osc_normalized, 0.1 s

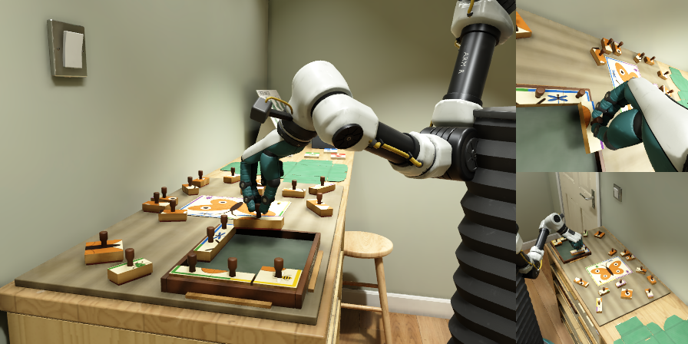R 454 -316 81, 1 -3 -100, 8 -100 3, 2, tips 16 37 123, 24 57 126, 6 51 124, -10 43 56, -22 42 50. Base. Camera 900 265 277, -59 -78 -19, -80 60 1

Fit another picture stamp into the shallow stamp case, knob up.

[-0.003, 0.003, -0.007, -0.003, -0.004, -0.014, 1.00, 0.000, 0.000, 0.000, 0.000, 0.000, 0.000, 0.000, 0.000, 0.000, 0.000, 0.000, 0.000, 0.000, 0.000, 0.000, 0.000, 0.000, 0.000]
